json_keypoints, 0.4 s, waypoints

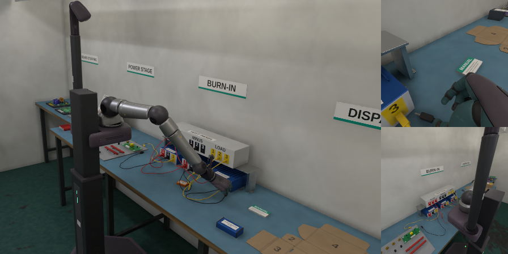R 473 -544 61, 53 23 -81, 40 -92 0, 15, tips 15 26 124, 15 68 126, 6 43 74, -10 40 66, -21 39 59. Base. Camera -727 -1516 887, 65 70 -29, 74 -67 5
{"arm": {"points": [409.1, -572.3, 158.3, 465.8, -528.2, 60.6, 479.8, -560.1, 60.5], "thumb": [14.7, 25.9, 124.1], "index": [15.2, 68.3, 125.5], "middle": [6.1, 43.2, 74.2], "ring": [-9.8, 39.9, 66.0], "little": [-21.2, 38.9, 59.3]}, "base": [0.0, 0.0, 0.000]}

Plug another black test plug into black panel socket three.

{"arm": {"points": [414.4, -567.9, 150.1, 471.2, -524.1, 52.4, 485.1, -556.0, 52.3], "thumb": [14.8, 26.9, 124.1], "index": [15.1, 66.6, 125.5], "middle": [6.1, 43.3, 74.5], "ring": [-9.8, 39.8, 66.0], "little": [-20.9, 38.9, 59.4]}}
